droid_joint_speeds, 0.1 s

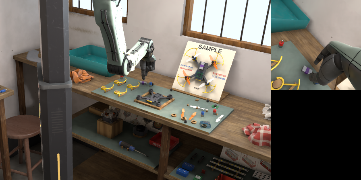R joints -53 20 78 4 -59 -7, 445 530 72, 2 2 -100, 53 85 3, 19, tips 20 29 149, 20 83 150, 8 53 89, -14 48 80. Torso joints 766. Base. Camera -202 -1378 838, 27 88 -40, 96 -27 6

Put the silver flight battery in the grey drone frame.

[0.00, 0.03, -0.06, 0.00, 0.03, 0.00, 0.83, 0.000, 0.000, 0.000, 0.000, 0.000, 0.000, 0.000, 0.000, 0.000, 0.000, 0.000, 0.000, 0.000, 0.000, 0.000, 0.00]
